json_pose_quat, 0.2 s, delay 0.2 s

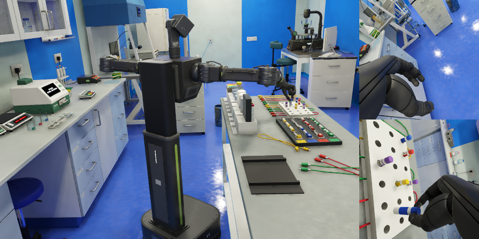R 541 -484 101, -9 -42 -90, 96 -27 3, 3, tips 13 28 104, 13 50 105, 5 37 55, -8 34 50, -18 34 45. L 281 532 134, 0 0 -100, -67 -74 0, 36, tips 13 -15 105, 20 -64 105, 6 -64 105, -8 -34 55, -18 -33 50. Base. Camera -1220 -1184 614, 69 64 -32, 66 -75 -6
{"right": {"position": [0.541, -0.484, 0.101], "rotation": [0.143, 0.780, 0.586, -0.165], "gripper": 0.003, "thumb": [0.013, 0.028, 0.104], "index": [0.013, 0.050, 0.105], "middle": [0.005, 0.037, 0.055], "ring": [-0.008, 0.034, 0.050], "little": [-0.018, 0.034, 0.045]}, "left": {"position": [0.281, 0.532, 0.134], "rotation": [0.001, -0.932, 0.362, 0.003], "gripper": 0.036, "thumb": [0.013, -0.015, 0.105], "index": [0.020, -0.064, 0.105], "middle": [0.006, -0.064, 0.105], "ring": [-0.008, -0.034, 0.055], "little": [-0.018, -0.033, 0.050]}, "base": [0.000, 0.000, 0.000]}

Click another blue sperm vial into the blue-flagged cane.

{"right": {"position": [0.481, -0.517, 0.113], "rotation": [0.068, 0.852, 0.518, -0.030], "gripper": 0.000, "thumb": [0.013, 0.035, 0.102], "index": [0.014, 0.045, 0.103], "middle": [0.005, 0.038, 0.054], "ring": [-0.009, 0.035, 0.049], "little": [-0.018, 0.035, 0.044]}, "left": {"position": [0.281, 0.532, 0.135], "rotation": [0.001, -0.932, 0.362, 0.002]}}
